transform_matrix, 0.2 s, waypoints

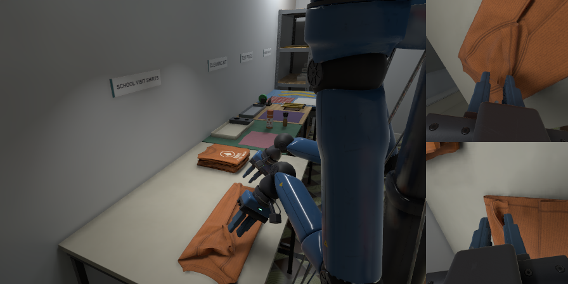R 385 -211 66, 61 1 -79, -79 0 -61, 22. L 314 113 72, 51 33 -80, -69 -41 -60, 22. Base. Camera 79 704 619, 42 -83 -37, -90 -44 -3
right matrix: 0.005 -0.794 0.608 0.385 -1.000 -0.002 0.006 -0.211 -0.004 -0.608 -0.794 0.066; gripper: 0.022
left matrix: 0.520 -0.687 0.507 0.314 -0.854 -0.406 0.326 0.113 -0.018 -0.603 -0.798 0.072; gripper: 0.022
base: 0.000 0.000 0.000

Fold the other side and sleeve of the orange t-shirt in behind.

right matrix: 0.005 -0.786 0.618 0.376 -1.000 -0.004 0.003 -0.211 0.000 -0.618 -0.786 0.092
left matrix: 0.524 -0.686 0.506 0.306 -0.852 -0.413 0.323 0.108 -0.013 -0.600 -0.800 0.097
